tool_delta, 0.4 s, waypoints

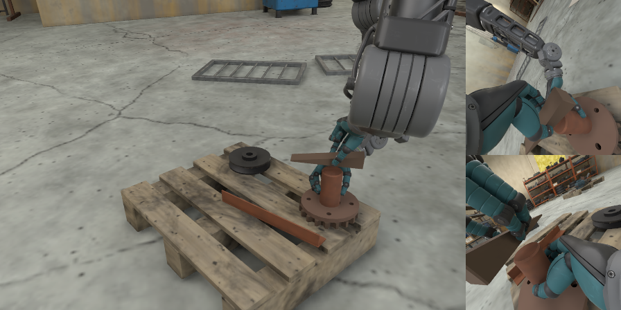R 241 591 868, -21 50 -84, -97 0 24, 47, tips 15 16 124, 24 78 125, 6 78 125, -11 43 56. L 245 485 863, -42 90 11, -23 1 -97, 30, tips 15 -23 124, 24 -68 125, 7 -67 125, -10 -43 56. Base. Camera 780, -2 48 88, 100 4 0

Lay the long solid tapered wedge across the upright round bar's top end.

R499500498500500500485t500528493i499486497m500487497r500500500 L500497498500500500485t499468488i499510497m498521490r500501500 B500500500
